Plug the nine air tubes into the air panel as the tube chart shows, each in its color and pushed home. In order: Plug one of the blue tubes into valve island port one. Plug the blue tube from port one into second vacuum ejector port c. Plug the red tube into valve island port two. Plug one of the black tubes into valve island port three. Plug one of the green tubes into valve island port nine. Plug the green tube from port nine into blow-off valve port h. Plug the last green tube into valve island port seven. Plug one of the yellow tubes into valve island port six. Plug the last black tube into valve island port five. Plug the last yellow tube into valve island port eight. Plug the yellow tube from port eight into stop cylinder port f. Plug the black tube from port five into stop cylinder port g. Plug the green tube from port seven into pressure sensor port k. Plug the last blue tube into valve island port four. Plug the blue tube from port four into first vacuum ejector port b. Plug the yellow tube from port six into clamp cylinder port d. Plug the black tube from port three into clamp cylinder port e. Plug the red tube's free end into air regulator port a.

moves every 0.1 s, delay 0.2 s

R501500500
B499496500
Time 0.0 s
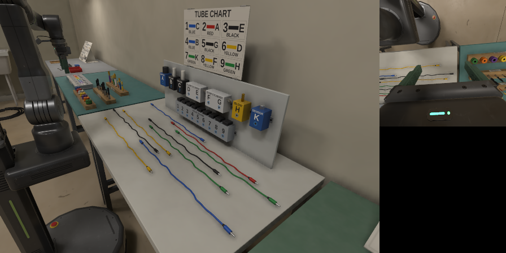C526 R329561538500600500440500580110e348476451

B497486500
B495472500
B493459500
B491449500
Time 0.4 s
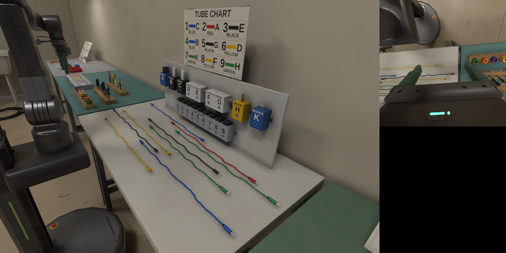C526 R331561535500600500440501580110e349476449

B490443500
B490440500
B490441500
R500500500 B490446500
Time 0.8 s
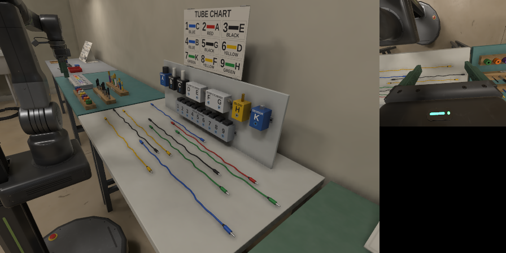C526 R342561514500600500440500580110e359476430

B491454500
B493464500
B496477500
B499490500
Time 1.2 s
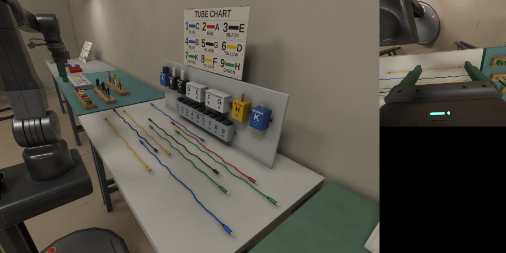C526 R352561493500600500440500580110e370476409

hold
hold
hold
hold
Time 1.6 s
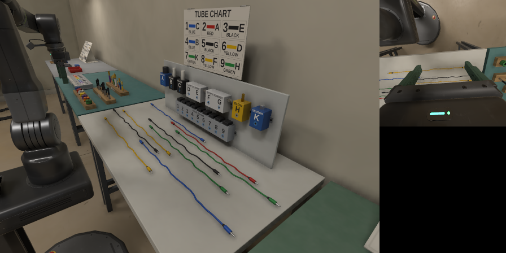C526 R354561490500600500440500580110e373476403

R501500499
R501505500e500505500
R501513500e500513500
R500520500e500519500
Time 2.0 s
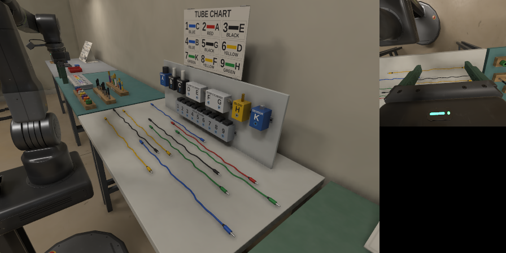C526 R354561490500600500440500580110e373476403

R500524499e500521501
R501525499e500521501
R501522500e500521500
R500519500e500521500
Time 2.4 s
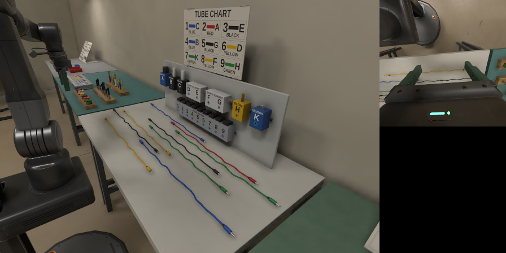C526 R353569490500600500440500580110e372483404

R500513500e501521498
hold
hold
hold
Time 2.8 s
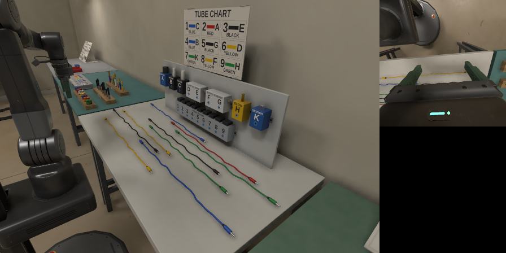C526 R353578490500600500440500580110e372492404

hold
R501501499
R502501499500500500460
R507502498500498500460
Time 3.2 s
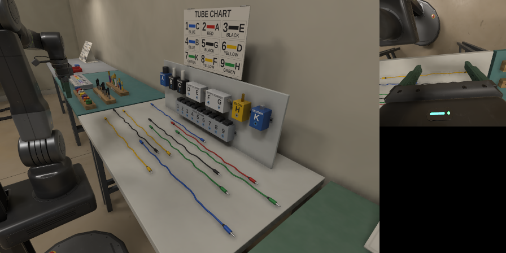C526 R353578490500600500440500580110e373493403

R514504496500496500460
R525508494500492500460
R536511491500489500460
R546514489500486500460
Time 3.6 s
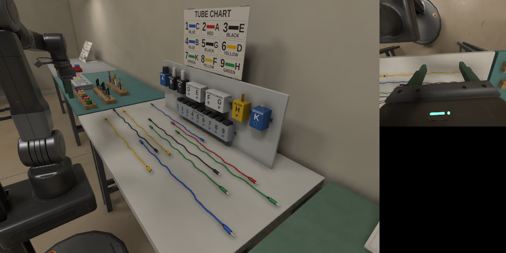C526 R358579489500600500436500577072e373493402

R551515487500484500462
R553516487500484500500
R553516487500484499500
R553516488500483499500
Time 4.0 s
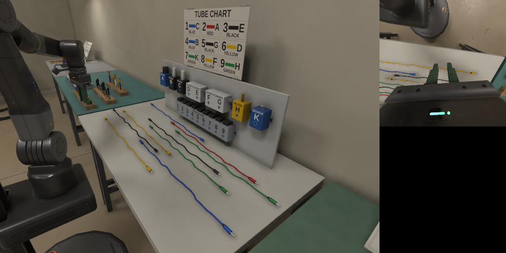C526 R378586484499600500421499561022e372493399

R553516488500483499500
R553517487500483499500
R553517487500483499500
R553516487500484498500
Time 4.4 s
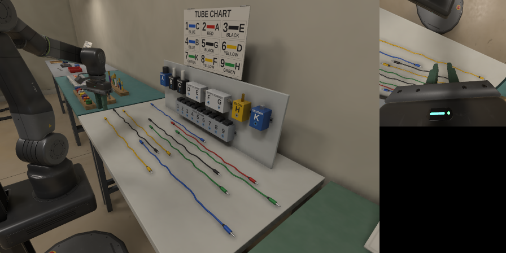C526 R400593479499600500408499540022e369493402

R553516487500484498500
R553516487500483499500
R554516488500483499500
R554516488500483499500
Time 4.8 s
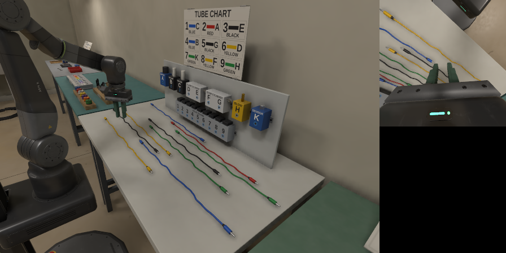C526 R423600474499600500401499516022e372493412

R553516487500484499500
R553516487500484499500
R553516487499483499500
R553517487499483499500
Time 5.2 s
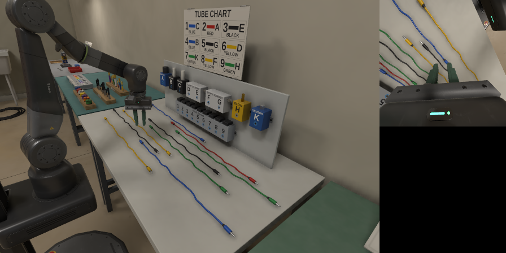C526 R446607469499600500400499492022e383494424

R553517488500483499500
R553516488500484499500
R552516487500484499500
R550518488500484499500
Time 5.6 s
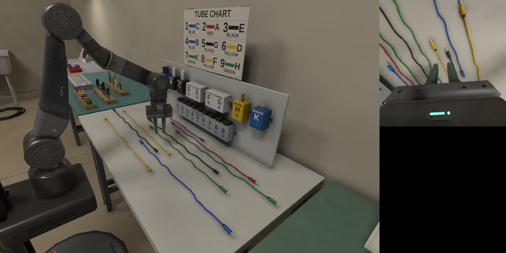C526 R469614464499600500406499467022e400499432

R544520489500486499500
R528524493500491499500
R512524497500496499500
R503514500
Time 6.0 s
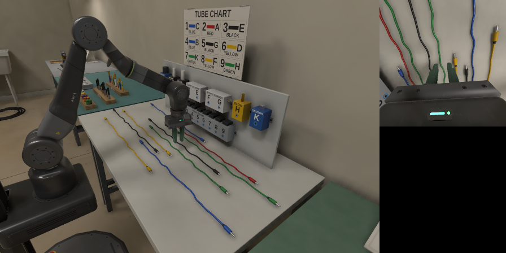C526 R489623459499600500415499447022e417507437

hold
R499500500500500499500
hold
hold
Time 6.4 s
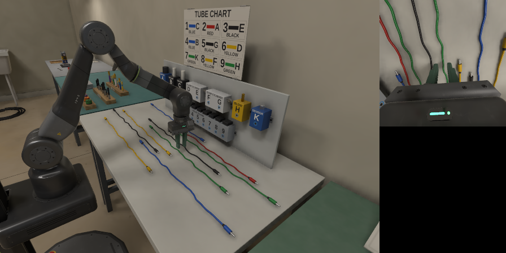C526 R491628459500600500416499446022e422511439

hold
hold
R499498500
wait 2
R499500500500500500494
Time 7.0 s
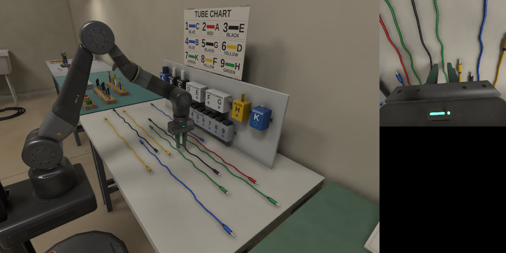C526 R491628459500600500416500446022e422511439

R499501500
R498504500
R498509500
R499513500
R499515500
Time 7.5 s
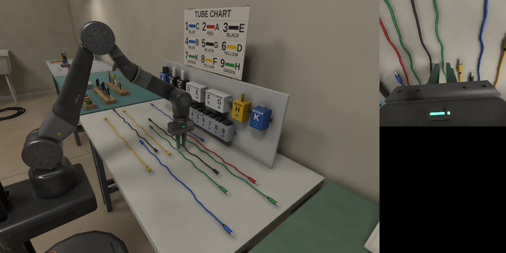C526 R490629459500600500416500446016e422511439

R498516499
R498513499
R499508500
hold
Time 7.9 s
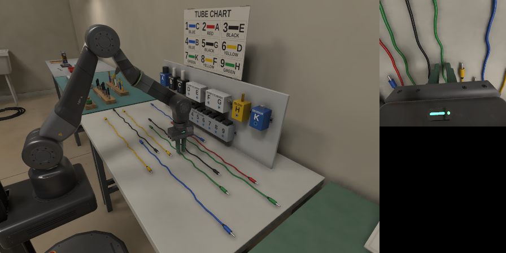C526 R490636459500600500416500446016e425513441

hold
R499499500501499500484
hold
R500499499500500499500
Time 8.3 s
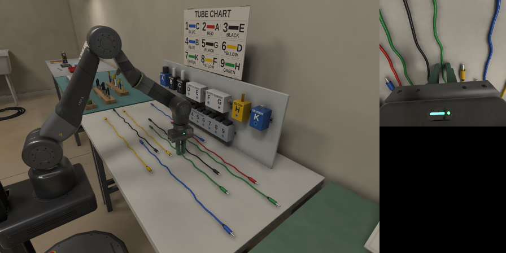C526 R490638459500600500416500446016e426514441

hold
hold
hold
hold
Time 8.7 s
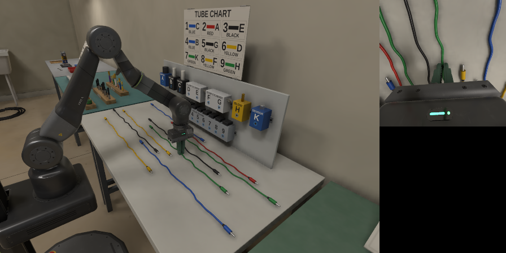C526 R490638459500600500416500445005e426514441

hold
R503499494
R508498487
R514497479
R519497473
R521499470
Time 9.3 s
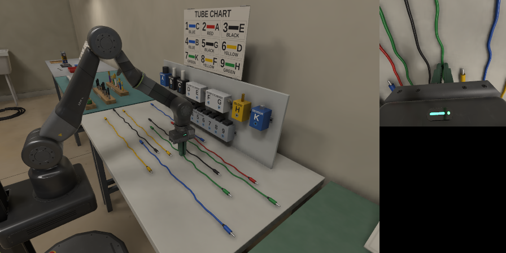C526 R493637455500600500416500445005e427514440

R521500469
R521500470
R521499471
R518500474
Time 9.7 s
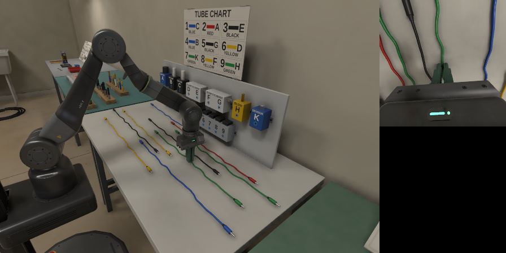C526 R503637443500600500416500445005e433516434

R514500479
R509499486
R505499492
hold
